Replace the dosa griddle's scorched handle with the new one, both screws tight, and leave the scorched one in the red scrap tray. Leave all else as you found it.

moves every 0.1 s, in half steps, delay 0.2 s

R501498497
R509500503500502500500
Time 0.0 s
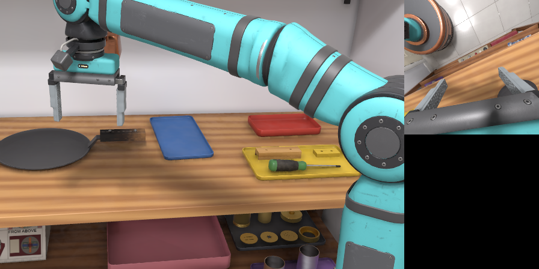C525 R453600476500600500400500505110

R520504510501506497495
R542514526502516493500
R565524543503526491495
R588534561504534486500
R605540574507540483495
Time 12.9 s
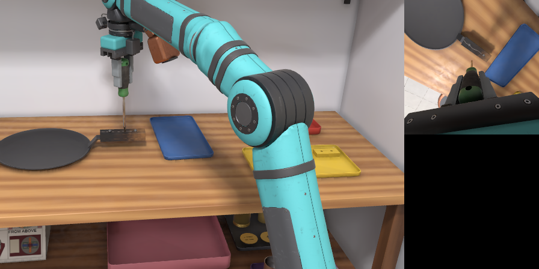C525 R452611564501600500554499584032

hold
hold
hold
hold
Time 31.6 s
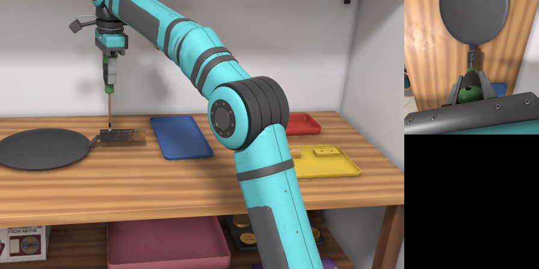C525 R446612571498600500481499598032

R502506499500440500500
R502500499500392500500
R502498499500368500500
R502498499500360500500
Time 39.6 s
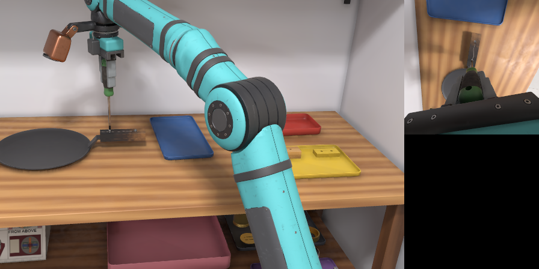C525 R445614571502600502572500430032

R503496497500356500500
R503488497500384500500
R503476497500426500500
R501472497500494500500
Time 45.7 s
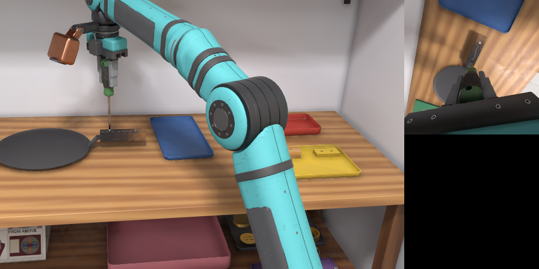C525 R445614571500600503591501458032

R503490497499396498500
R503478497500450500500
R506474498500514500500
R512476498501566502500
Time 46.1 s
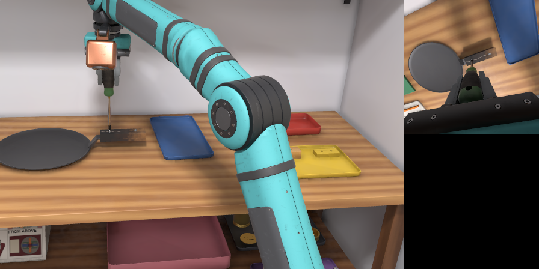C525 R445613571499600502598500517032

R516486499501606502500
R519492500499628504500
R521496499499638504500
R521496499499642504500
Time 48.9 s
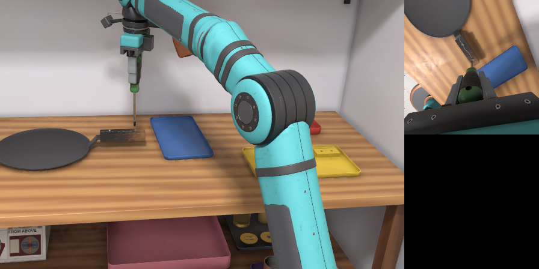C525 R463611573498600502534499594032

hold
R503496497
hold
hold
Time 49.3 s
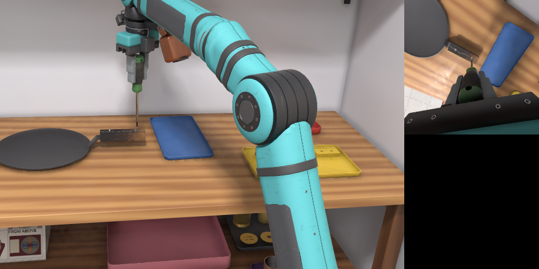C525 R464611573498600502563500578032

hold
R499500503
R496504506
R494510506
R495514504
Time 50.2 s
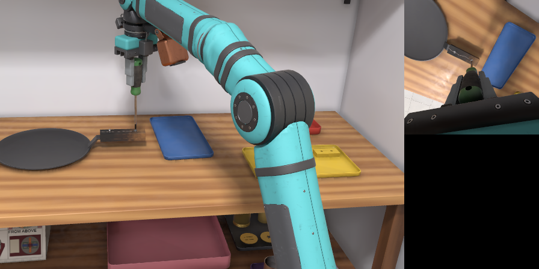C525 R463614574498600501562500578032

R502502499500376500500
R503502501500360500500
R502502499500354500500
R502502499500352500500
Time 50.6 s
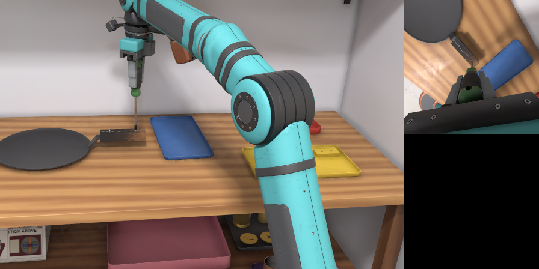C525 R463614574497600499500501600032

R500502500502352499500
R500500500500352500500
R500500500501352502500
R502500499501352502500
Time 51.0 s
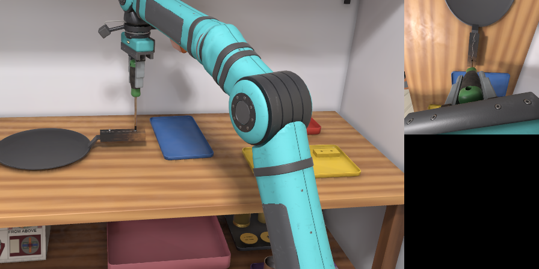C525 R463614575499600498433501575032

R501500497501352502500
R501500497501352502500
R499500498501352502500
R499500498500352500500
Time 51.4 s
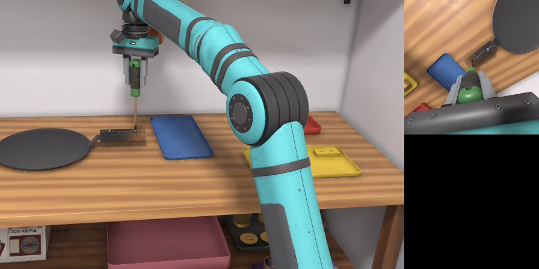C525 R462614575501600497400501501032

R499500498500352500500
R501500497501352502500
R501500497501352502500
R501500497501352502500
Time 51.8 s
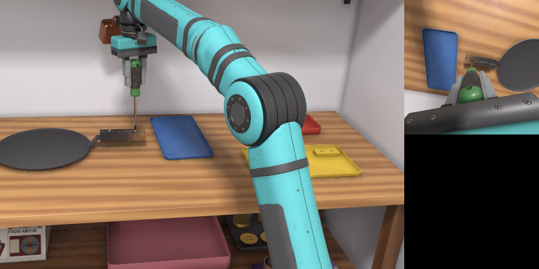C525 R462614575503600498432501427032

R501500497500352500500
R501500497500352500500
R503502497500352500500
R503502497500352500500
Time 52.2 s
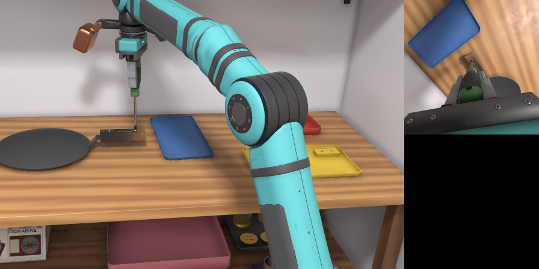C525 R462614574503600501518500402032

R503502497500352500500
R504502499500352500500
R504502499500352500500
R504502499500352500500
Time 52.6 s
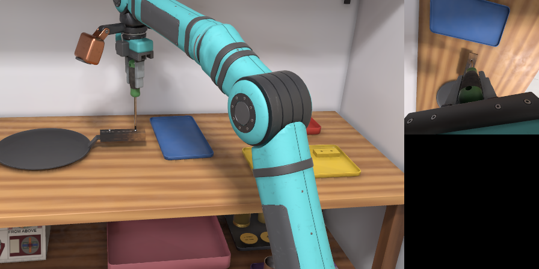C525 R462614574501600503585501447032

R502500499500354500500
R502492499499386498500
R501480497500432500500
R501478497502502499500
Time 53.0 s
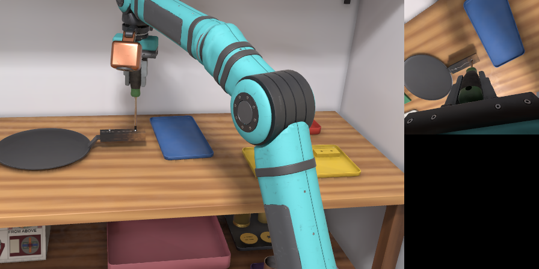C525 R463614574499600502599501512032

R501482496503566501500
R501492497500612500500
R502498499500632500500
R502498499500640500500
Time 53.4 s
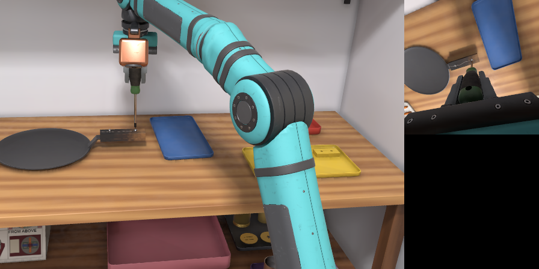C525 R462612574500600503600500493032

R502496499501642502500
R500496500501644502500
R500496500501646502500
R502496499500646500500
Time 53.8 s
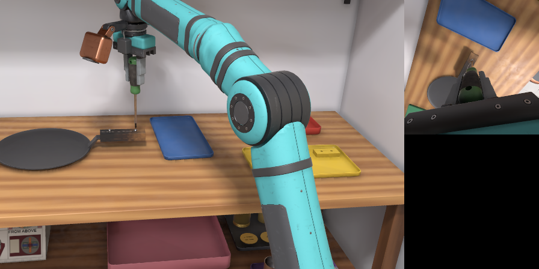C525 R462612574502600502565500424032

R502496499500646500500
R504494499500644500500
R504496499500644500500
R504496499502644499500
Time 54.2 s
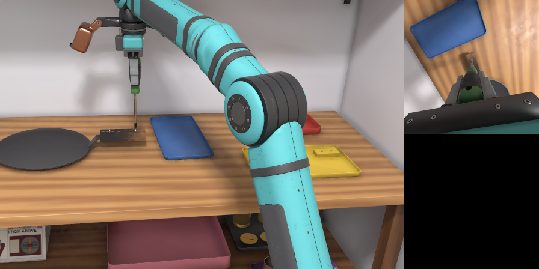C525 R462612575503600499489500401032

R504496499502646499500
R502496499502646499500
R503496497500646500500
R503496497500644500500
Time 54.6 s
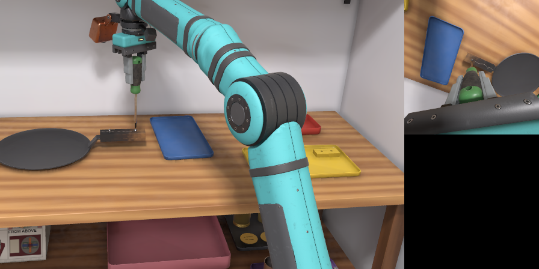C525 R462612575502600498420500440032

R503496497500644500500
R503496497500644500500
R503496497500646500500
R503496497500646500500
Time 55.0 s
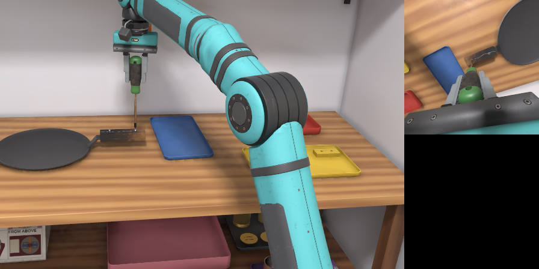C525 R462612575499600497401500517032

R503496497499646498500
R503498497499644498500
R503502497500644500500
R503504495500620500500
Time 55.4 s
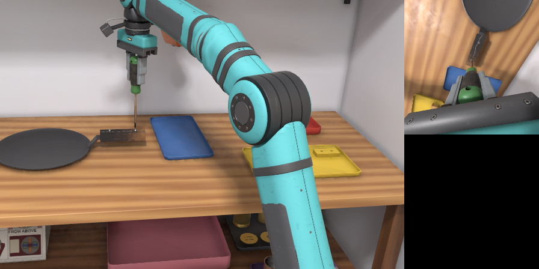C525 R463612575498600498445500583032

R503502495500578500500
hold
hold
hold
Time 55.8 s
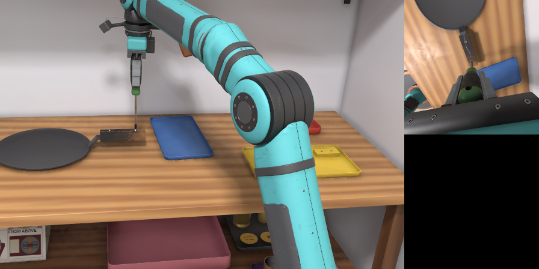C525 R463613574497600500495500600032

R502496499500502500500
hold
hold
R501502497
R501506497501494502500
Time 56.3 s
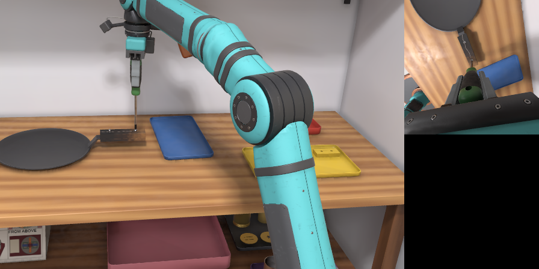C525 R463613574498600500496500600032

R501506497501456502500
R502502499500412500500
R502500499500378500500
R502500499500362500500
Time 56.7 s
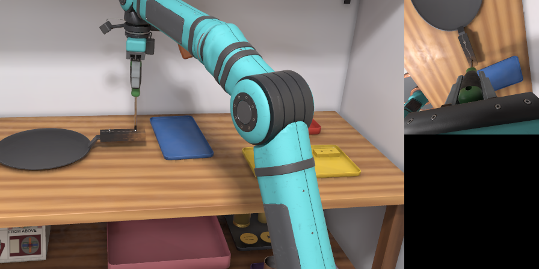C525 R463614574497600499484500599032

R502500499501356502500
R502500499501356502500
R501500497501354502500
R499500498503354501500
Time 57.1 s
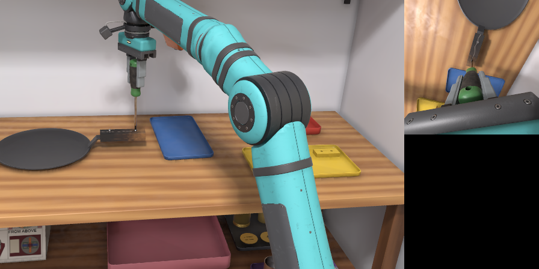C525 R463614575499600497415500553032

R499500498503354501500
R499500498501354502500
R499500498501354502500
R501500497501354502500
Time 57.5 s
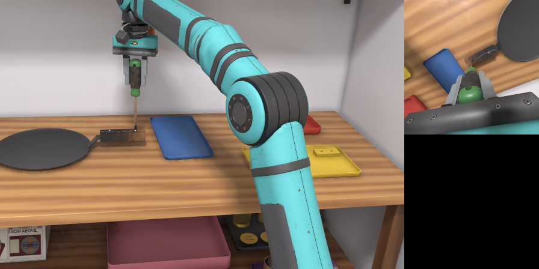C525 R462614575501600497401500484032

R501500496501354502500
R501500497501354502500
R501500497500356500500
R501500497500356500500
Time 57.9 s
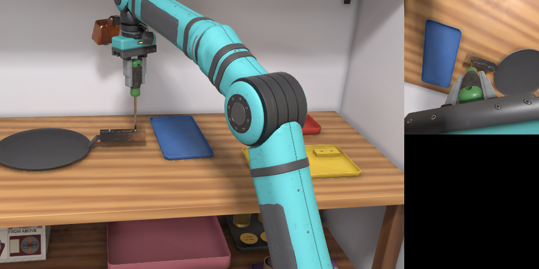C525 R462614575502600499444500417032

R501500497500354500500
R503500497500354500500
R503500497500354500500
R503500497500354500500
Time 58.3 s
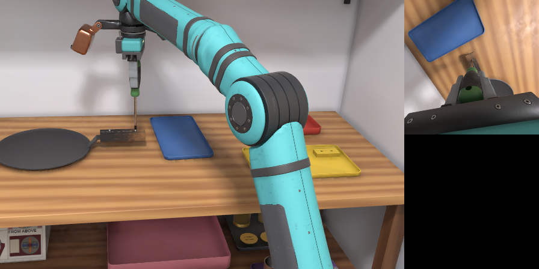C525 R462614574503600501522500402032

R503500497500354500500
R503500497500354500500
R503500497500354500500
R503498497500358500500
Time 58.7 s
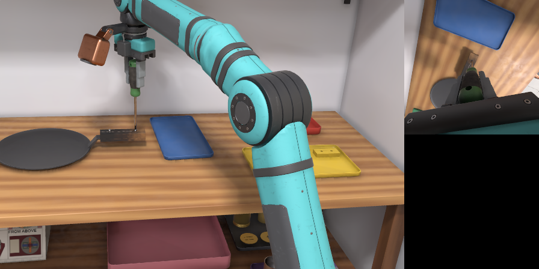C525 R462614574501600503586501449032

R501488497500392500500
R501476497
R501476497500508500500
R501484497502572499500
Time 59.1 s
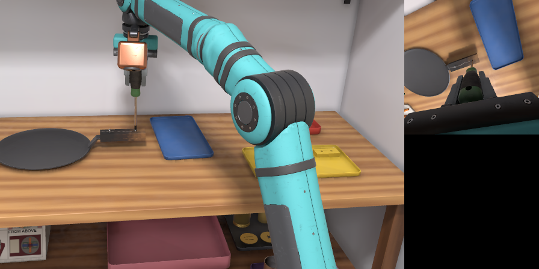C525 R462614574499600502598501519032

R501494497500616500500
R499498498500636500500
R502496499501640502500
R502496499501642502500
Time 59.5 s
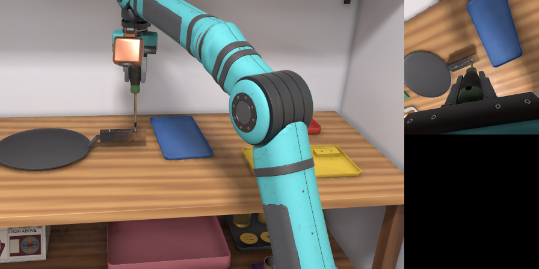C525 R462612574500600503598500482032

R502496499501644502500
R502496499500646500500
R502496499500646500500
R502496499500646500500
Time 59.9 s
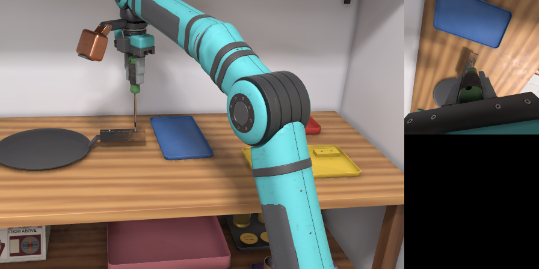C525 R462612574502600502555500417032

R502496499500646500500
R504496499500644500500
R504496499500644500500
R504496499502644499500
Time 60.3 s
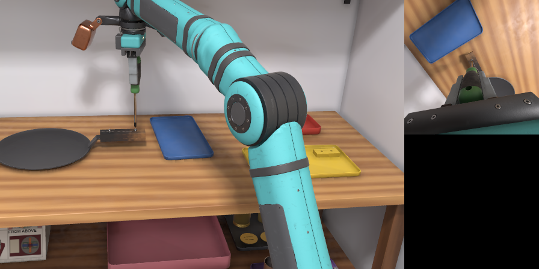C525 R462612575503600499477500403032

R504496499502644499500
R501496497502644499500
R503496497500646500500
R503496497500646500500
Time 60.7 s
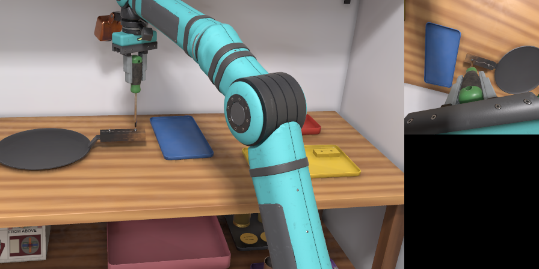C525 R462612575501600498413500450032

R503496497500646500500
R503496497500644500500
R503496497500644500500
R503496497500644500500
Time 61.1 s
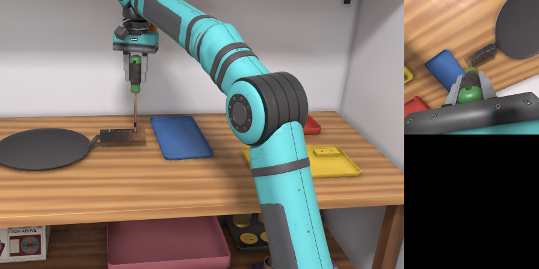C525 R463612575499600497404500529032

R503498497500646500500
R503502497498646501500
R503508497498618501500
R503512497498572501500
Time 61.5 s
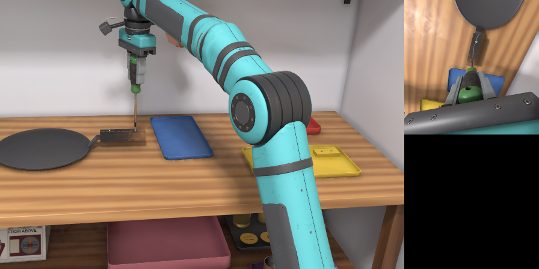C525 R463612575497600499455499589032

R501510497499504498500
R501506497499440498500
R502502499500392500500
R502498499500368500500
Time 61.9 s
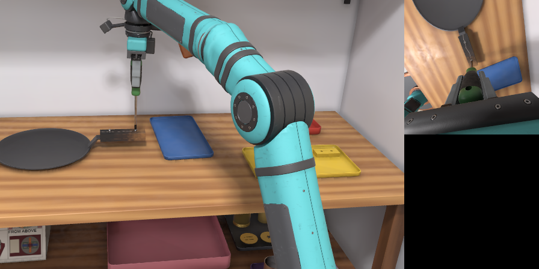C525 R463614574497600499488500599032

R502498499500360500500
R502498499500356500500
R501498497501354502500
R501498497501354502500
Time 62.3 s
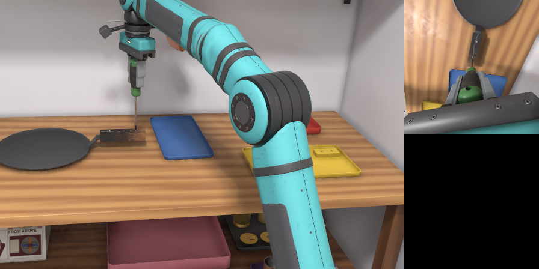C525 R463614575499600497420501559032

R501498497501354502500
R499498498500354500500
R501498497500354500500
R501498497500354500500
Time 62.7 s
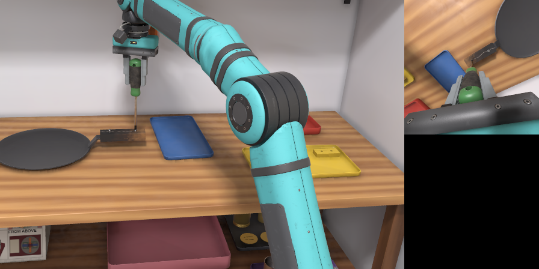C525 R462614575501600497402500482032

R501498497501356502500
R501498497500356500500
R501498497500354500500
R501498497500354500500
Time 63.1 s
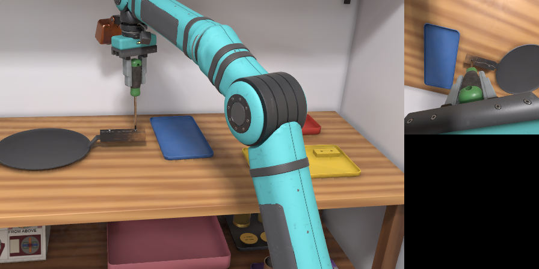C525 R462614575502600498438500422032

R503498497500354500500
R503498497500356500500
R503498497500356500500
R503498497500354500500
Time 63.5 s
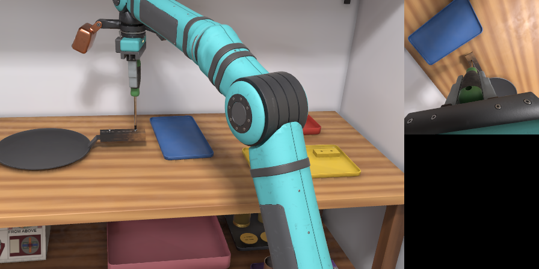C525 R462614574503600501515500401032

R503498497500354500500
R503498497500354500500
R503498497500356500500
R503498497502356499500
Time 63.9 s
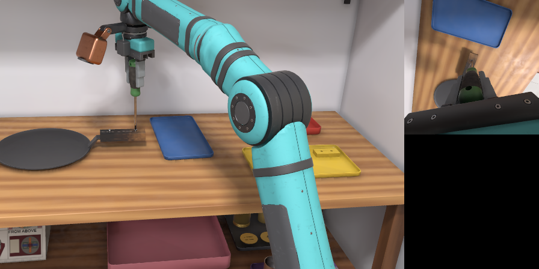C525 R462614574501600503588501452032

R503498497502376499500
R501498497502418499500
R501498497499458498500
hold
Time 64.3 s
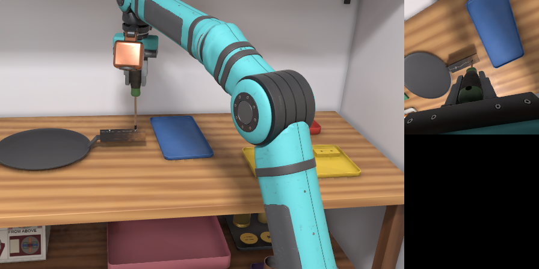C525 R463614574499600503599501515032

R501498497
hold
hold
R501484497
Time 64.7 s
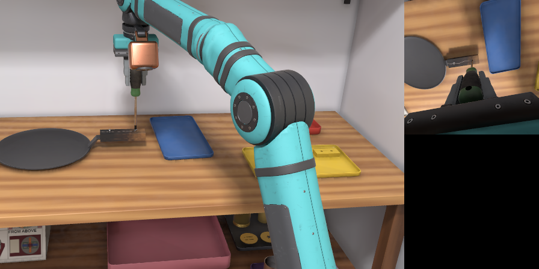C525 R462614574499600502596500527032

R501474497500508500500
R501476497500546500500
R501486497500590500500
R501496497500624500500
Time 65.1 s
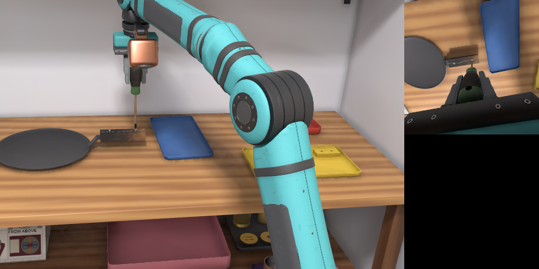C525 R462612574500600502599500514032

R499498498501638502500
R502496499501642502500
R502496499501644502500
R502496499500646500500
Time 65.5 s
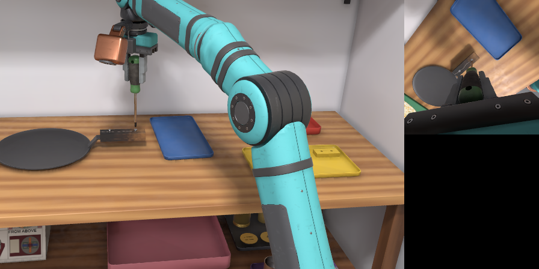C525 R462612574501600502587500450032

R502496499500646500500
R502496499500646500500
R502496499502644499500
R502496499502644499500
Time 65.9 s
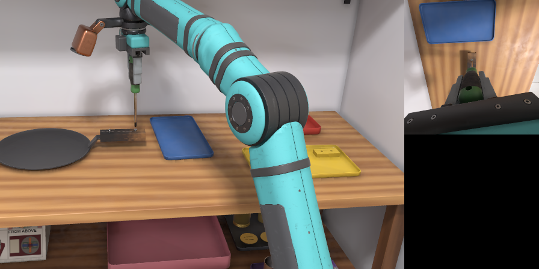C525 R462612574503600500523500403032

R504496499502644499500
R504496499500646500500
R504496499500646500500
R504496499500646500500
